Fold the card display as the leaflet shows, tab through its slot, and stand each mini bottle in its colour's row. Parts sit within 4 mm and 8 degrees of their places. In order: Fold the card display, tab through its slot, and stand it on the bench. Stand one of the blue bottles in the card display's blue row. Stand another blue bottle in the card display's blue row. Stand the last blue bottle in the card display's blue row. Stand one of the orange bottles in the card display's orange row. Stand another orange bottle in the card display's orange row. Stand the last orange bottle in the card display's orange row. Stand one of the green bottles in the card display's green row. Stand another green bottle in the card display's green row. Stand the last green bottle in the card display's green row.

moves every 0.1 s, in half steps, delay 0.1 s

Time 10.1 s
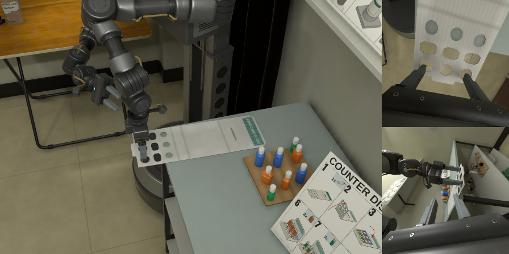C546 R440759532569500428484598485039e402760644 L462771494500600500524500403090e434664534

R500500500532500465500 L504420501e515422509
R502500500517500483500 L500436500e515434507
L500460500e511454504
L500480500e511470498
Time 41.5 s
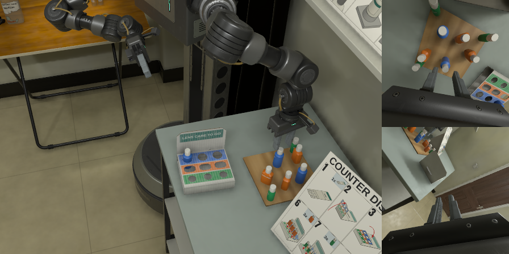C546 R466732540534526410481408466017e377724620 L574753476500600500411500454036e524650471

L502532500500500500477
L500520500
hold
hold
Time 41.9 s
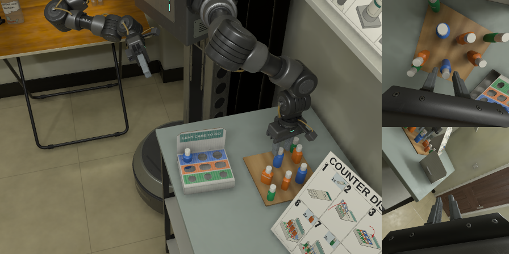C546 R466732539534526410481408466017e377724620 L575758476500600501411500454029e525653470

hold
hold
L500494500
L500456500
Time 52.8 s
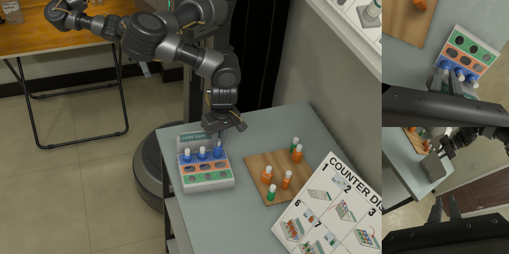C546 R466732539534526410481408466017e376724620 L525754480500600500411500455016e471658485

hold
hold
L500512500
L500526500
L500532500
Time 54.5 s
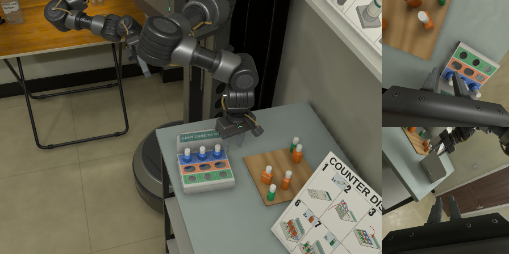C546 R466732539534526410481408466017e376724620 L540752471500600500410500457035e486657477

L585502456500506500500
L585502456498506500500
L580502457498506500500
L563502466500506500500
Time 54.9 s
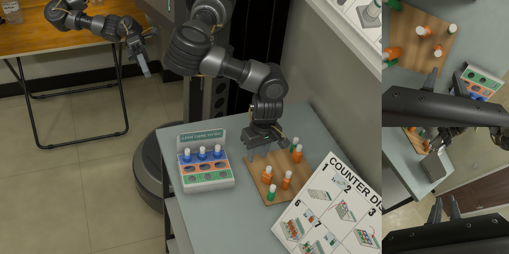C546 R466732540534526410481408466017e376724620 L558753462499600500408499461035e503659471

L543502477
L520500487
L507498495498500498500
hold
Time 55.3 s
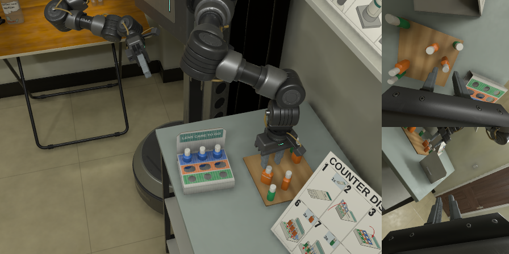C546 R466732539534526410481408466017e376724620 L564753459500600500407500463035e509660470

hold
hold
L500516500
L498530500
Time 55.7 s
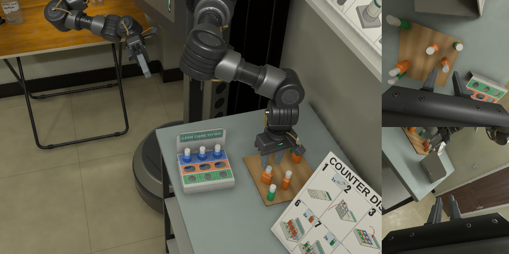C546 R466732539534526410481408466017e376724620 L564754459500600500407500463035e509661470

L498536502
L500532500500500500477
L500520500
hold
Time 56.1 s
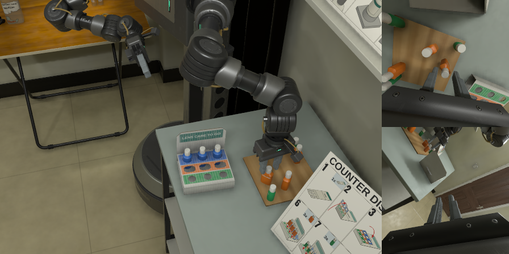C546 R466732539534526410481408466017e376724620 L563760458500600500407500463022e509665469

L500500502
L500492502
L500456500
L494420501e493426515
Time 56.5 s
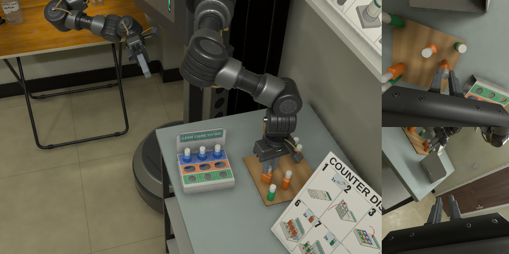C546 R466732539534526410481408466017e376724620 L563757458500600500407500463016e509663469

Re500498500 L471412505500490500500e475406526
L444432509500480500500e450426530
L417464510500472500500e424458531
L399490509500466500500
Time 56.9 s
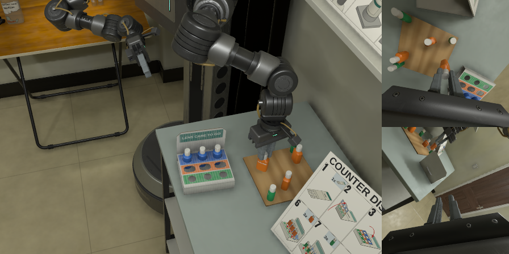C546 R466732540534526410481408466017e377724620 L553743460500600499412500452016e500648475

L393506510502464500500
L392506512502462500500
L390504514500462500500
L392504514500462500500
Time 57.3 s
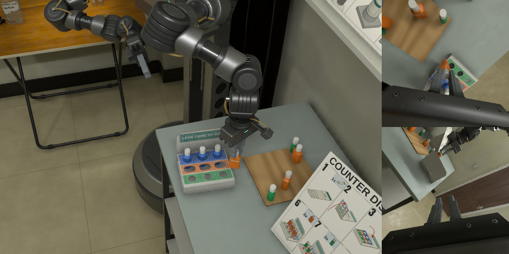C546 R466732539534526410481408466017e376724620 L531744462500600500428500431016e481646483

L390504514500462500500
L392506512500462500500
L399512511500466500500
L411520509500470502500
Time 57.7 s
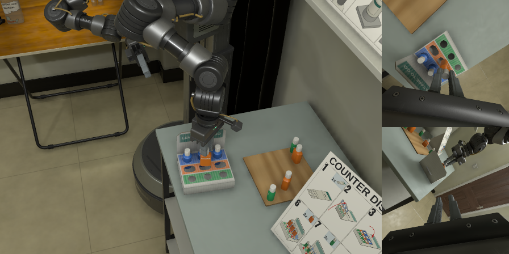C546 R466732539534526410481408466017e377724620 L509746464501600500449500414016e464647495

L444524507500480502500
L479524503
L500516500
hold
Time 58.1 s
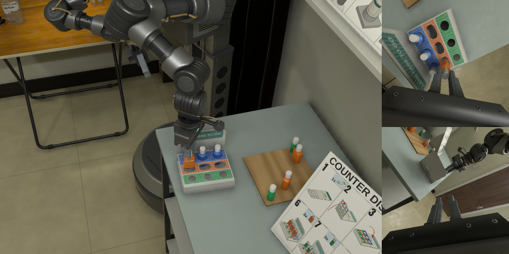C546 R466732539534526410481408466017e376724620 L502750465500600500456500410016e460650497

L500500500
hold
hold
hold
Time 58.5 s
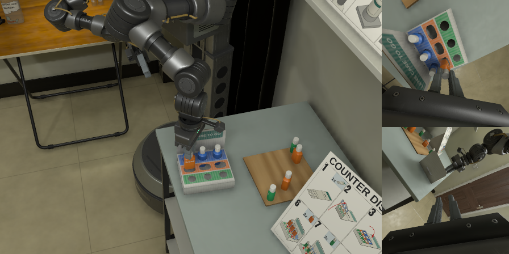C546 R466732540534526410481408466017e376724620 L502751465500600500456500410016e460650497

L500506498
L498512498500502500500
L498516500
L500518500
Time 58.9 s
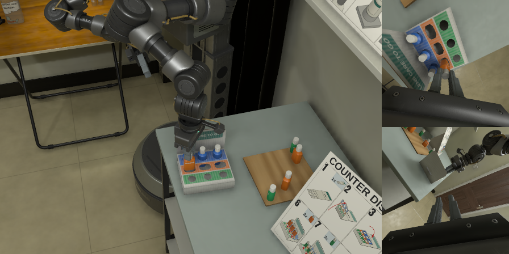C546 R466732539534526410481408466017e376724620 L502753465500600500455500410016e460652497

L502518500
L500516502
L498518502
hold
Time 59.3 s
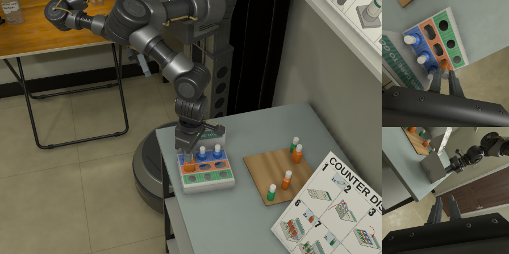C546 R466732540534526410481408466017e377724620 L502754465500600499456499410017e460654496

hold
hold
hold
L498494500
L498478500
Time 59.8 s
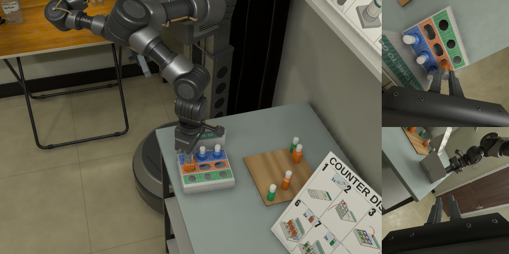C546 R466732540534526410481408466017e377724620 L502754465500600499455499410016e460653496

L498462500
L500454502e506458513
L502462502
L502478502
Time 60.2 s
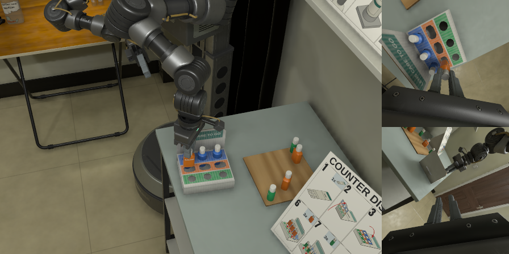C546 R466732540534526410481408466017e376724620 L502747465500600500455500411016e461646498

L500492500
hold
L500498500
hold
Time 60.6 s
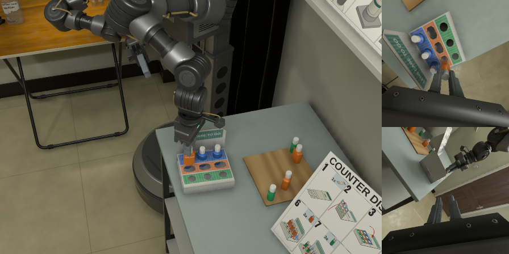C546 R466732539534526410481408466017e376724620 L502746465500600500455500411016e461646499

hold
L500500500
hold
hold
L500514500500500498500
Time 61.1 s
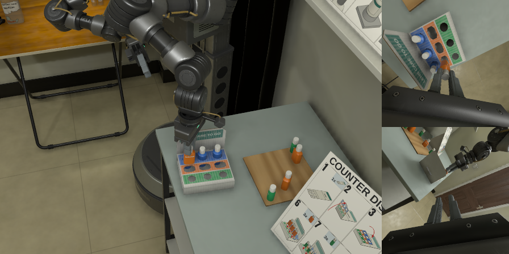C546 R466732539534526410481408466017e376724620 L502746465500600500455500410016e461645499

L502528502499500496500
L502532502
L500524500
L500518500
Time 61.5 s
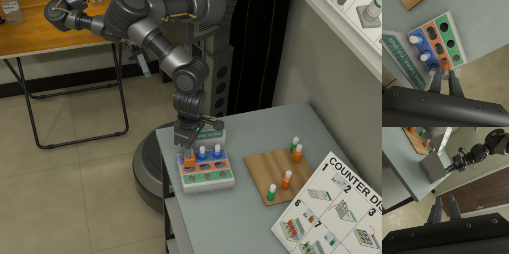C546 R466732539534526410481408466017e376724620 L502751465502600499455500410016e459650498

L500516500
L500516500
L500518500
L500518500
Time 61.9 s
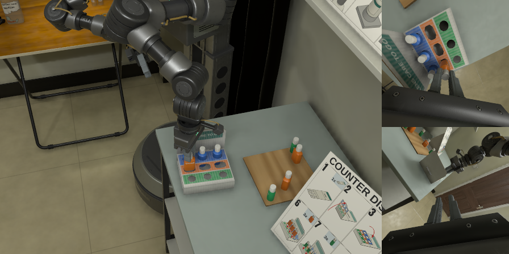C546 R466732540534526410481408466017e376724620 L502754465502600499455500410016e459653497

L500516500
L500510500
hold
hold
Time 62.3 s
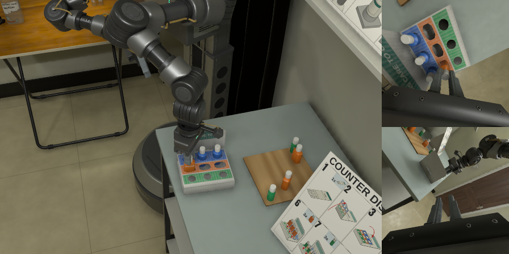C546 R466732539534526410481408466017e376724620 L502757465502600499455500411016e459655496

hold
L500514502
L500528500
L500532500
L500524500500500500510
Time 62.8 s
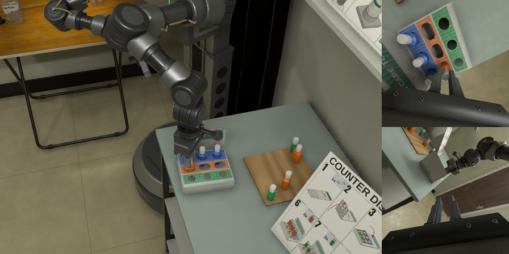C546 R466732539534526410481408466017e376724620 L502761465502600499455500410016e459659495

L500512500
hold
hold
L500496502
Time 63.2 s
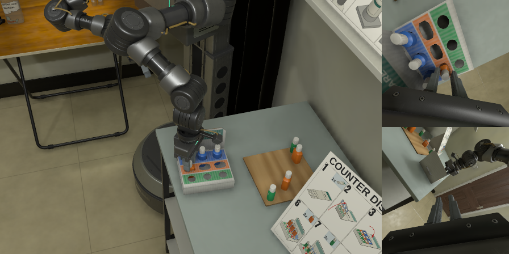C546 R466732540534526410481408466017e376724620 L502763465502600499455500410026e459660495

L500474500
L508452499500500500509
L546456494500494500500
L589478489500488500500
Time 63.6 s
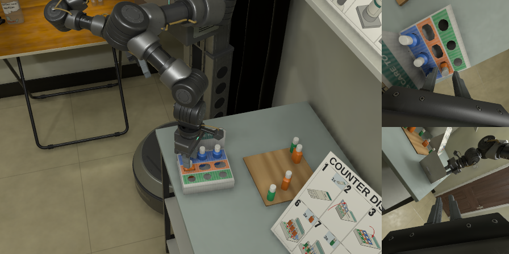C546 R465732540534526410481408466017e376724620 L505756465502600499457500410035e461655495

L614494485500484502500
L619498482500484502500
L619498482500484500500e602496438
L616494486500486500500e601496446
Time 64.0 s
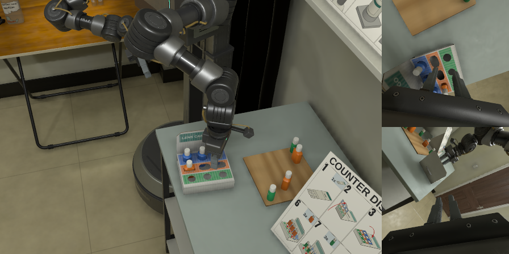C546 R466732539534526410481408466017e376724620 L529755461501600499467500406035e479654481

L616492486500486500500
L616494486500484500500
L616496484500484500500
L616496484500484500500
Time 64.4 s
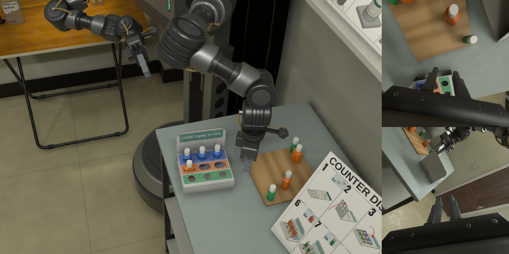C546 R466732539534526410481408466017e376724620 L553754458501600500477500403035e501655473

L615496483500486502500
L608496486500486502500
L587496489500488500500
L558496492
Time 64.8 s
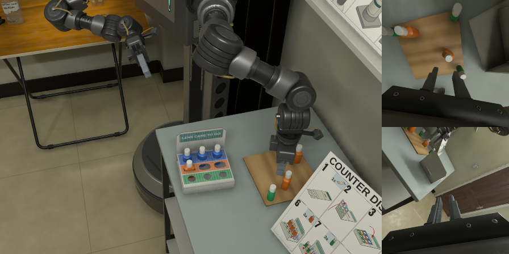C546 R466732539534526410481408466017e376724620 L574753455500600500487500401035e522656469

L527498495498496498500
L510498500
hold
L502498500500500500500
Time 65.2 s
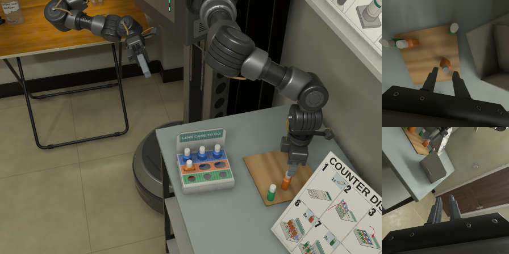C546 R466732539534526410481408466017e376724620 L578753454500600500489500401035e525656469

hold
L500500500
hold
hold
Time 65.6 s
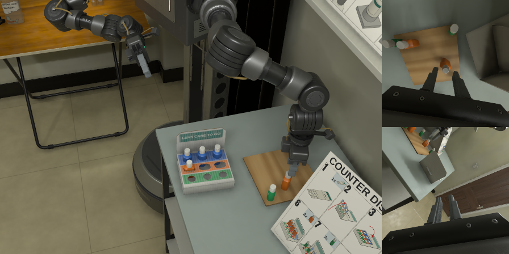C546 R466732539534526410481408466017e376724620 L578753454500600500489500401035e525656469

hold
hold
hold
L496514499
L494530499
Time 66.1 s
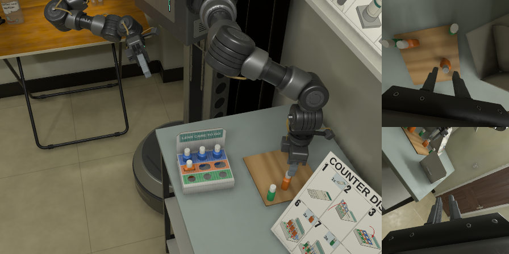C546 R466732539534526410481408466017e376724620 L578754454500600500489500401035e525657469

L496536499
L498534500500500500477
L500520502
hold
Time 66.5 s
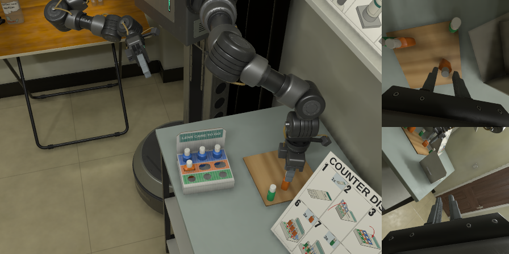C546 R466732539534526410481408466017e376724620 L578760454500600500489500401034e526661468

hold
hold
hold
L500492498
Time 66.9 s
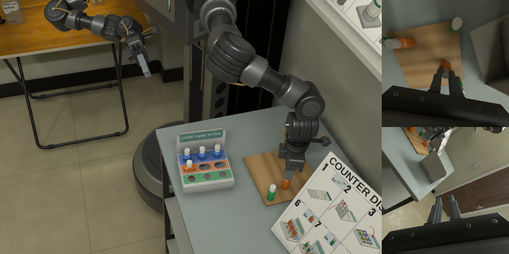C546 R466732539534526410481408466017e376724620 L578760454500600500489500401017e526660468

L500456500
L494418501500502500500
L468410509500512500500
L436432515500524500500
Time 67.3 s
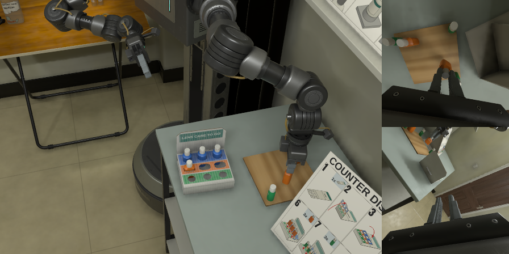C546 R466732539534526410481408466017e376724620 L575747455500600500486500401017e521653470

L409466519500536500500
L395494520502542500500
L389506521502544500500
L388506523502544500500
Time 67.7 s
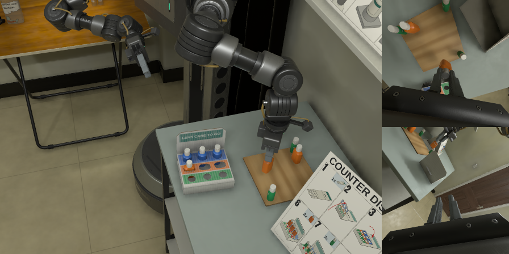C546 R466732539534526410481408466017e376724620 L555744458500600500459500409017e501651474

L388504525500544502500
L390504526500544502500
L390504524500542500500
L390506524500542500500
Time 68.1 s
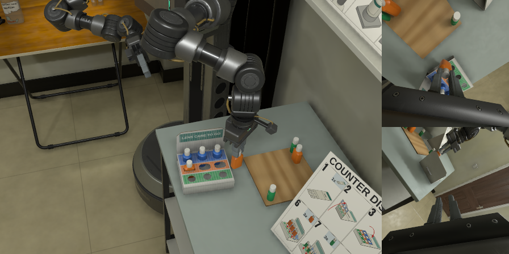C546 R466732539534526410481408466017e376724620 L532745463500600500433500426017e479652482

L395512522500542500500
L407520521500538500500
L443524513502522500500
L479524504
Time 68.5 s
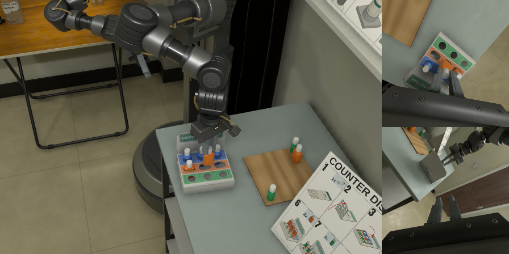C546 R465732540534526410481408466017e376724620 L514748468501600500417500444017e464655492

L500516500500502502500
hold
hold
hold
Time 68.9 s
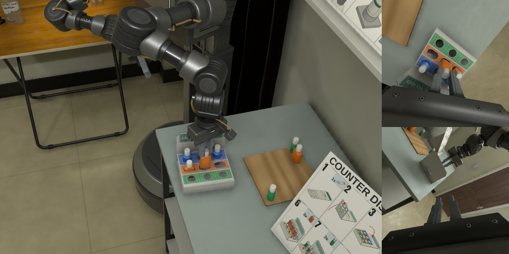C546 R466732539534526410481408466017e376724620 L514751467500600500416500445017e464657491

L500504500500496500500
L502512498500494500500
L504518499
L502518500
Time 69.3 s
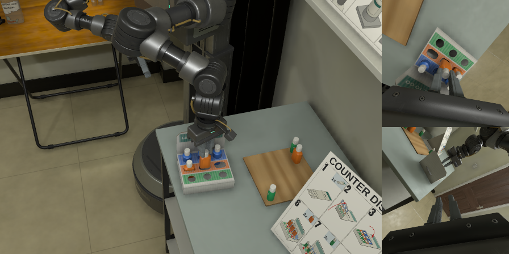C546 R466732539534526410481408466017e376724620 L515753467500600500418500443017e464658490

L500518500
L500516500
L500510500
hold
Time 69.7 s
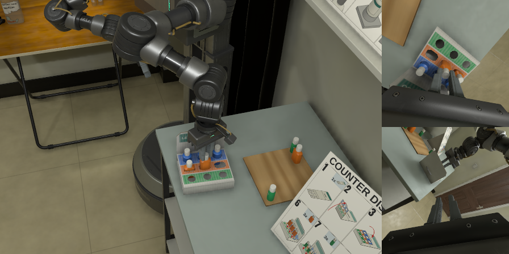C546 R466732539534526410481408466017e376724620 L515756467500600500418500443016e464661490

hold
hold
L500514500
L500528500
L500532500
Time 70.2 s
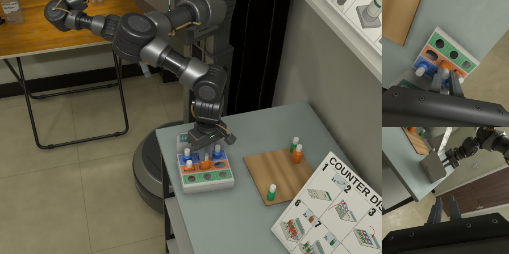C546 R466732540534526410481408466017e376724620 L514757467500600500418500443016e464663489

L500524500500500500510
L500514500
hold
hold
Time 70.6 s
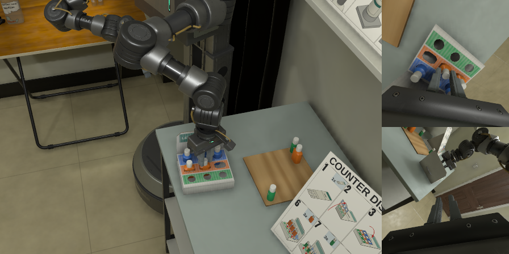C546 R466732539534526410481408466017e376724620 L514762467500600500418500443026e464666488

L500494502
L500472500
L508450501500500500509
L545458510500498500500e536462482
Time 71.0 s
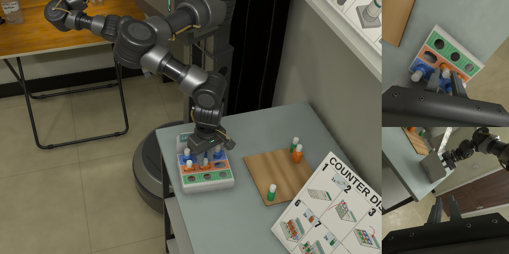C546 R466732539534526410481408466017e376724620 L515758467500600500418500443033e465662489

L588480517
L614496520500496500500
L621500519500496500500e599498442
L618498520500496500500e614476449
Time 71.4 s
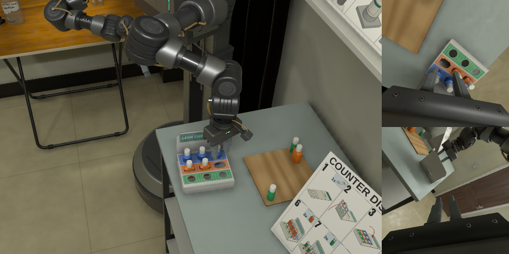C546 R466732539534526410481408466017e376724620 L532754471500600500419500441035e481660479

L616496524500496500500e621474456
L615496526500496500500e616486463
L616496522500496498500
L616496520500496500500
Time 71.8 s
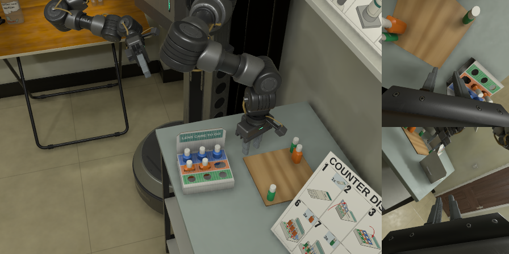C546 R466732540534526410481408466017e376724620 L556754475500600500421499439035e505657471

L614498520500496500500
L616498522500496500500
L612496521500496498500
L586496517e583500504
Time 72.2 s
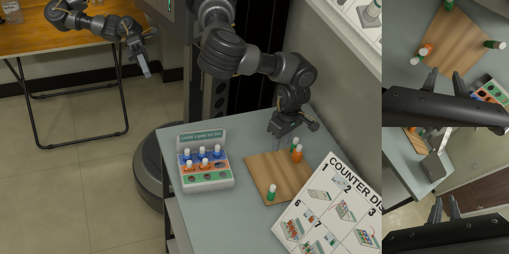C546 R466732539534526410481408466017e376724620 L580753479499600500422499437035e529659469

L555498511e561484511
L528498505
L512498502
hold
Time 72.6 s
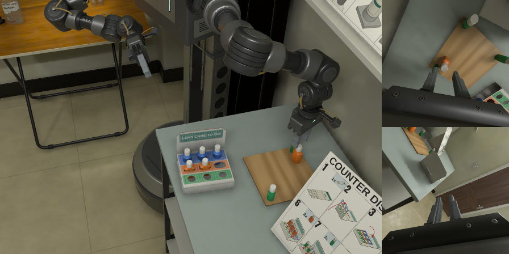C546 R466732539534526410481408466017e376724620 L591753481500600500423500436035e537657470

L500500500500498500500
hold
hold
hold
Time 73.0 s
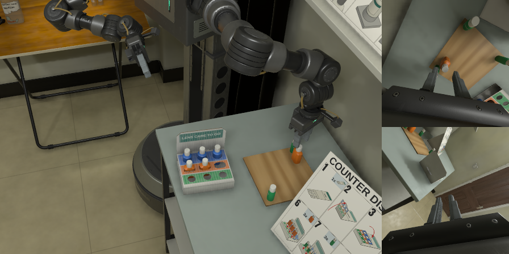C546 R466732539534526410481408466017e376724620 L591753481500600500423500436035e537657470

L500514500
L502530500
L502538500
L502534500500500500477
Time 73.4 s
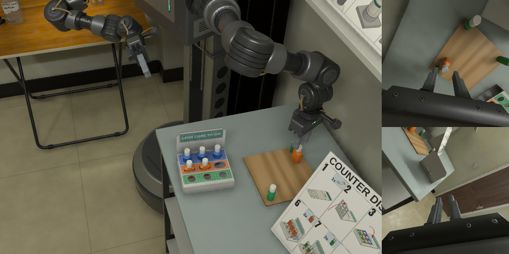C546 R466732540534526410481408466017e376724620 L591757481500600500423500436035e539659470

L500520500
hold
hold
hold
